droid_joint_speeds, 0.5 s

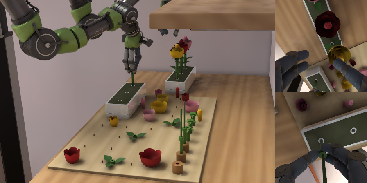R joints -53 18 87 17 -71 157, 382 241 135, -5 -2 -100, -23 -97 3, 5, tips 0 -12 146, 12 8 146, -12 12 147. L joints 33 15 113 37 -104 132, 498 422 250, 0 1 -100, 85 -52 0, 43, tips 0 31 145, 12 -30 146, -12 -30 146. Torso joints 768. Base. Camera 797 -1203 546, -25 91 -32, 97 25 -4

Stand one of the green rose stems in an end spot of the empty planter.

[0.00, -0.01, -0.05, 0.00, 0.05, -0.01, 0.99, 0.000, 0.000, 0.000, 0.000, 0.000, 0.000, 0.000, 0.000, 0.000, 0.00, 0.00, 0.00, 0.00, 0.00, 0.00, 0.66, 0.000, 0.000, 0.000, 0.000, 0.000, 0.000, 0.000, 0.000, 0.000, 0.000, 0.000, 0.000, 0.000]
